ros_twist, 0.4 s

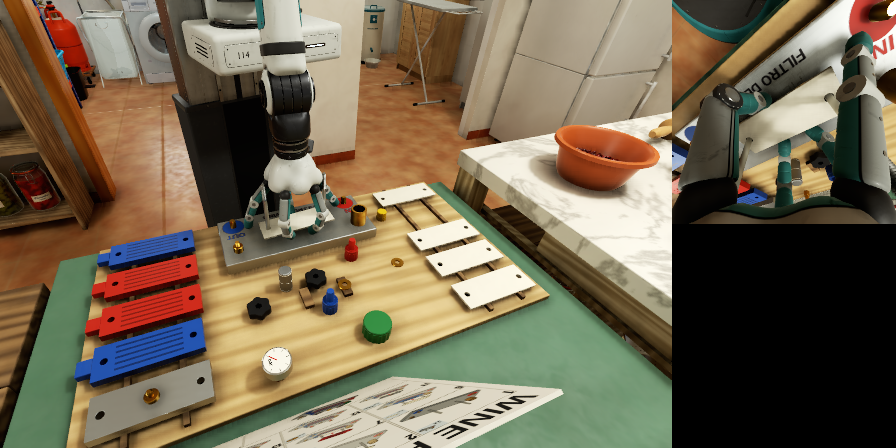R 444 -103 53, 3 0 -100, 97 -23 3, 58, tips 0 -37 146, 97 -31 142, 21 30 147, -21 30 146, -89 -29 145. Base. Camera 914 -367 481, -61 48 -63, 60 80 3

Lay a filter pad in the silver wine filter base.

twist: {linear: {x: 0.000, y: 0.000, z: 0.026}, angular: {x: 0.00, y: 0.01, z: -0.03}}
gripper: {position: 0.063}
thumb: {thumb_x: 0.000, thumb_y: -0.008, thumb_z: 0.002}
index: {index_x: 0.000, index_y: 0.000, index_z: 0.000}
middle: {middle_x: 0.006, middle_y: 0.008, middle_z: 0.001}
ring: {ring_x: -0.004, ring_y: 0.007, ring_z: 0.001}
little: {little_x: -0.005, little_y: -0.003, little_z: -0.002}
cmd_vel: {linear: {x: 0.000, y: 0.000}, angular: {z: 0.000}}
